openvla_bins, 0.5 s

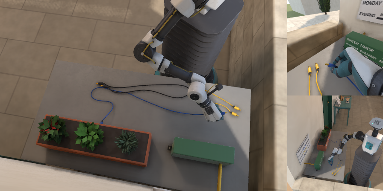R 401 96 1209, 58 14 80, 27 90 -35, 2, tips 16 35 124, 16 58 125, 6 45 63, -10 43 56, -22 41 51. Base. Camera 2075, -4 -36 -93

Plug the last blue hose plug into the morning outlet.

129 129 128 128 128 128 0 128 128 128 128 128 128 128 128 128 128 128 128 128 128 128 128 128 128
